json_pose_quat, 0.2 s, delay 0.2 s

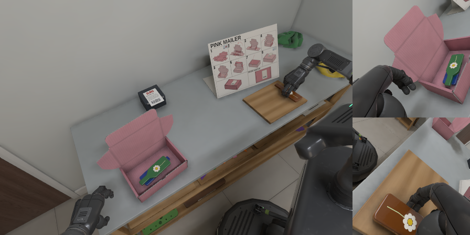R 217 -644 783, 0 0 -100, 44 90 0, 48, tips 15 14 124, 24 78 125, 7 78 125, -10 41 57, -21 40 52. L 584 306 941, 15 -21 -97, -55 79 -26, 50, tips 15 -15 124, 23 -79 125, 7 -79 125, -10 -40 66, -21 -39 59. Base. Camera 283 287 1561, 39 -49 -78, -84 -54 -8
{"right": {"position": [0.217, -0.644, 0.783], "rotation": [0.000, -0.228, -0.974, -0.001], "gripper": 0.048, "thumb": [0.015, 0.014, 0.124], "index": [0.024, 0.078, 0.125], "middle": [0.007, 0.078, 0.125], "ring": [-0.010, 0.041, 0.057], "little": [-0.021, 0.040, 0.052]}, "left": {"position": [0.584, 0.306, 0.941], "rotation": [0.041, -0.297, 0.946, -0.124], "gripper": 0.050, "thumb": [0.015, -0.015, 0.124], "index": [0.023, -0.079, 0.125], "middle": [0.007, -0.079, 0.125], "ring": [-0.010, -0.040, 0.066], "little": [-0.021, -0.039, 0.059]}, "base": [0.000, 0.000, 0.000]}

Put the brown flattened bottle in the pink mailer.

{"right": {"position": [0.226, -0.628, 0.865], "rotation": [0.000, -0.241, -0.971, -0.001], "gripper": 0.033, "thumb": [0.017, 0.044, 0.117], "index": [0.022, 0.063, 0.123], "middle": [0.006, 0.064, 0.122], "ring": [-0.010, 0.043, 0.056], "little": [-0.021, 0.041, 0.051]}, "left": {"position": [0.584, 0.306, 0.942], "gripper": 0.049, "index": [0.023, -0.078, 0.125]}}
